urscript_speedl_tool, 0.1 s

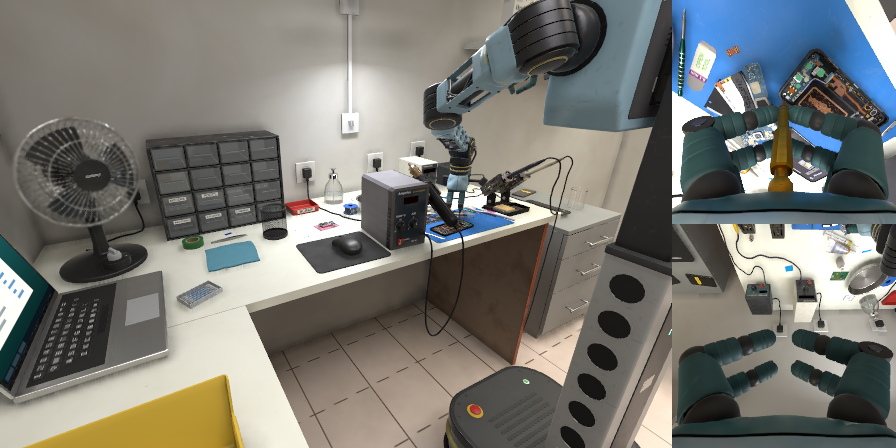R 575 46 1218, -26 82 51, -89 0 -46, 13, tips 19 -15 109, 19 15 109, -19 15 109, -19 -14 109. L 404 426 1114, 0 100 0, -35 0 -94, 5, tips 19 10 109, 19 -11 109, -19 -6 108, -19 6 108. Base. Camera 1214, -1 39 92, 100 2 0

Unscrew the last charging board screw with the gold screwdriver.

speedl(in_tool([0.000, 0.000, 0.000, 0.00, 0.00, 0.00]), a=5) # right
rq_move(225) # right
set_thumb([0.000, 0.000, 0.000]) # right
set_index([0.000, 0.000, 0.000]) # right
set_middle([0.000, 0.000, 0.000]) # right
set_ring([0.000, 0.000, 0.000]) # right
speedl(in_tool([0.000, 0.000, 0.000, 0.00, 0.00, 0.00]), a=5) # left
rq_move(255) # left
set_thumb([0.000, 0.000, 0.000]) # left
set_index([0.000, 0.000, 0.000]) # left
set_middle([0.000, 0.000, 0.000]) # left
set_ring([0.000, 0.000, 0.000]) # left
set_base([0.000, 0.000, 0.00])
